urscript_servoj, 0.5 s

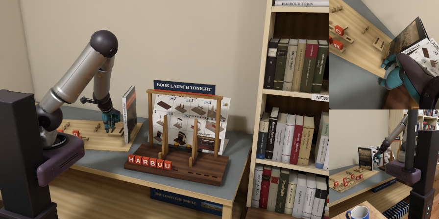R joints 60 41 58 130 62 -19 -96, 454 -13 149, -4 1 -100, 98 19 -3, 32, tips 15 24 124, 24 70 125, 6 71 125, -10 40 66, -21 39 60. Torso joints 795. Base. Camera -788 -826 802, 86 35 -36, 38 -93 -1
servoj([1.0442, 0.7236, 1.0088, 2.2668, 1.0846, -0.3259, -1.6779])
rq_move(170)
set_thumb([0.015, 0.024, 0.124])
set_index([0.024, 0.070, 0.125])
set_middle([0.006, 0.071, 0.125])
set_ring([-0.010, 0.040, 0.066])
set_little([-0.021, 0.039, 0.060])
set_torso([0.795])
set_base([0.000, 0.000, 0.0000])

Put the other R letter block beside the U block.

servoj([0.6414, 0.9301, 1.0835, 2.2266, 1.0015, -0.7259, -1.4165])
set_ring([-0.010, 0.040, 0.065])
set_little([-0.022, 0.040, 0.059])
